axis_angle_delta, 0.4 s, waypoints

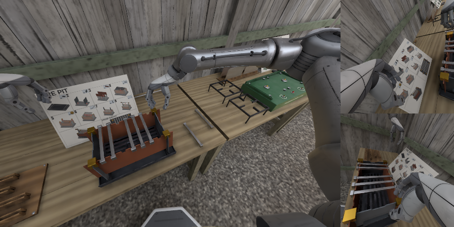R 538 23 230, -27 5 -96, 29 96 -3, 39, tips 14 23 134, 25 78 135, 6 79 135, -11 78 132. L 497 454 299, 0 0 -100, -97 26 0, 40, tips 14 -23 134, 25 -78 135, 7 -79 136, -11 -79 131. Base. Camera 135 -2 598, 69 -5 -72, -7 -100 0

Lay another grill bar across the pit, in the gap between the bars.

right position: 2.8 -7.2 -3.8; rotation: -0.02 -0.30 0.95 10.6; gripper: 3.3; thumb: 0.0 0.4 0.0; index: 0.0 -0.2 0.0; middle: 0.0 -0.2 0.0; ring: 0.0 -0.3 0.0
left position: 0.0 -0.1 0.1; rotation: 0.98 -0.10 -0.15 0.1; gripper: 3.9; thumb: 0.0 0.0 0.0; index: 0.0 0.1 0.0; middle: 0.0 0.0 0.0; ring: 0.0 0.1 0.0
base: 0.0 0.0 0.0
